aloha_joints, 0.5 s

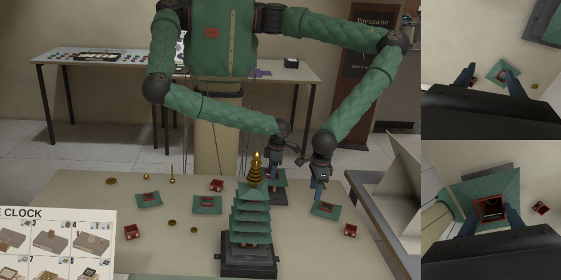R joints 70 2 -109 94 70 -75 10, 536 238 120, -5 -4 -100, 100 -3 -5, 58. L joints 86 55 -123 102 78 -55 -40, 701 379 142, 0 0 -100, -100 3 0, 67. Torso joints 842. Base. Camera 1816 -12 889, -90 -1 -44, -2 100 3
[1.505, 0.955, -2.147, 1.772, 1.363, -0.963, -0.706, 0.61, 1.222, 0.043, -1.903, 1.646, 1.230, -1.306, 0.167, 0.53, 0.842, 0.000, 0.000, 0.000]

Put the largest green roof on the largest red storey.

[1.505, 0.955, -2.148, 1.773, 1.363, -0.963, -0.705, 0.61, 1.217, 0.048, -1.912, 1.659, 1.194, -1.292, 0.186, 0.42, 0.842, 0.000, 0.000, 0.000]
